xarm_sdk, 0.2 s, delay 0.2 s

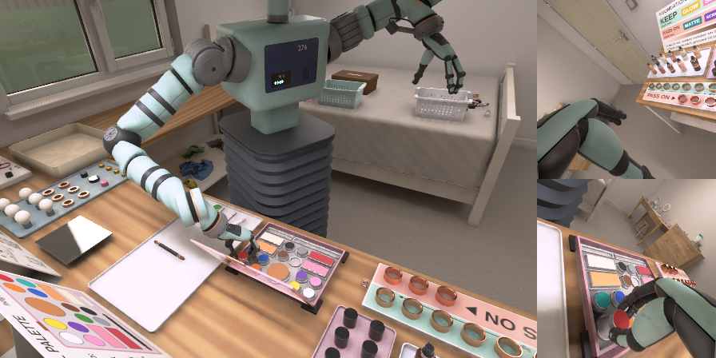R 317 -325 43, 0 0 -100, 45 89 0, 22, tips 12 23 104, 20 57 105, 5 57 105. L 418 176 411, 0 0 -100, -100 0 0, 81, tips 13 10 103, 18 -89 104, 3 -90 105. Base. Camera 862 -554 642, -73 43 -53, 53 85 -4
right.set_servo_cartesian([316.6, -325.4, 43.4, 179.8, 0.1, 153.4])
right.set_gripper_position(227)
right.move_thumb(12.4, 23.0, 104.0)
right.move_index(19.7, 57.3, 104.7)
right.move_middle(5.1, 56.9, 104.7)
left.set_servo_cartesian([417.9, 176.5, 410.9, -179.9, -0.2, -90.1])
left.set_gripper_position(850)
left.move_thumb(12.7, 10.3, 103.3)
left.move_index(17.8, -89.0, 104.3)
left.move_middle(3.4, -89.5, 105.2)
base.move(0.0, 0.0, 0.0)

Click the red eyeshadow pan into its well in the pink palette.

right.set_servo_cartesian([314.7, -325.4, 29.5, 179.8, 0.1, 153.3])
right.set_gripper_position(70)
right.move_thumb(13.2, 33.6, 101.2)
right.move_index(18.9, 51.9, 103.3)
right.move_middle(5.0, 51.3, 102.9)
left.set_servo_cartesian([418.2, 176.4, 410.7, -179.9, -0.2, -90.1])
base.move(0.0, -0.2, 0.0)
